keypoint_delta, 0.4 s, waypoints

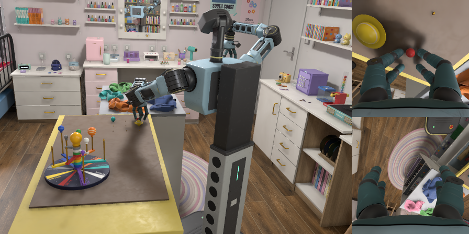R 351 394 2089, 0 100 0, -76 0 -65, 112, tips 19 -66 131, 19 66 131, -19 66 131, -19 -66 131. L -183 736 1883, 0 100 0, -63 0 78, 26, tips 19 21 131, 19 -21 131, -19 -21 131, -19 21 131. Base. Camera 766, 2 36 93, 100 -5 0

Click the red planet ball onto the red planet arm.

R500500500i500500500m500500500 L500501500505500495496500505t500495500i500505500m500505500r500494500 B500500500
